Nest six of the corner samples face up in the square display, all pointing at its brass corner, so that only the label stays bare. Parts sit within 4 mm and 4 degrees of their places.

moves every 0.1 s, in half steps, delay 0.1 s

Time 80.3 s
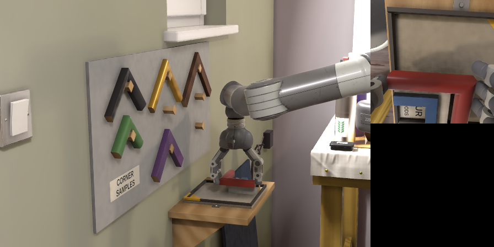C511 R541639744502600499406502534121t500427676i530563679m500571678r470571678e552559647

R502510499e503516503
R502518500500498500500
R500524500
R500528500
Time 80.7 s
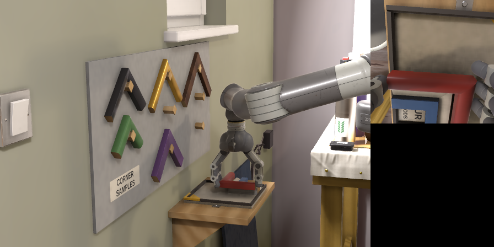C511 R542643744502600499405502532121t500427676i530563679m500571678r470571678e552561647

R500526500
R502518500
R502510500
R504504501
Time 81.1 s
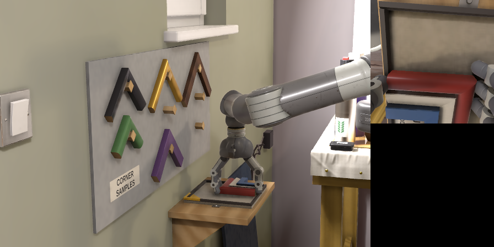C511 R542647744502600499405502532121t500427676i530563679m500571678r470571678e553564648

R506502501
R507500504
R507500504
hold
